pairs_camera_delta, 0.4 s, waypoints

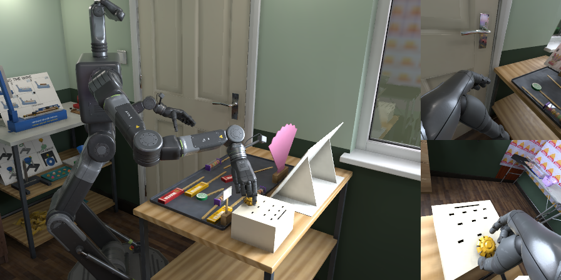R 142 199 1361, 15 91 38, 18 35 -92, 34, tips 15 13 124, 15 80 126, 6 44 74, -10 40 66, -22 39 60. L -132 -72 2045, 52 83 -19, -74 32 -60, 96, tips 15 12 123, 21 -106 124, 4 -106 125, -13 -107 122, -28 -104 102. Base. Camera 789, 2 -94 -35

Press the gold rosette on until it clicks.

R: position x=+0 y=+12 z=+4 rotation rx=-0.1 ry=+0.1 rz=-0.1 grip=-1 thumb thumb_x=+0 thumb_y=+2 thumb_z=+0 index index_x=+0 index_y=-1 index_z=+0 middle middle_x=+0 middle_y=+0 middle_z=-1 ring ring_x=+0 ring_y=+0 ring_z=+0 little little_x=+0 little_y=+0 little_z=+0 | L: position x=+1 y=+0 z=+0 | base forward=+0 left=+0 turn_left=+0.0
